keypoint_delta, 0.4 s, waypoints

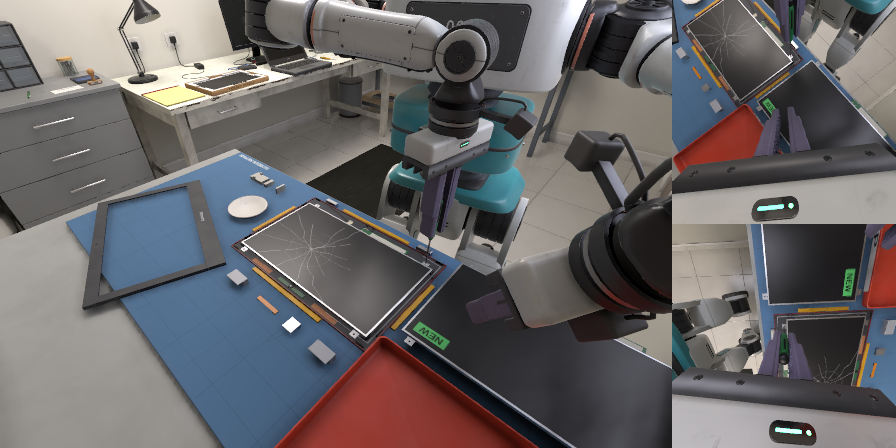R 150 343 435, 0 100 0, -81 0 -58, 13. L 169 323 251, -14 87 48, 96 0 29, 14. Base. Camera 443, -1 61 79, 100 2 0

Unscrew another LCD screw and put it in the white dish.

R500494500493500483507500517 L500501498500499501500499501
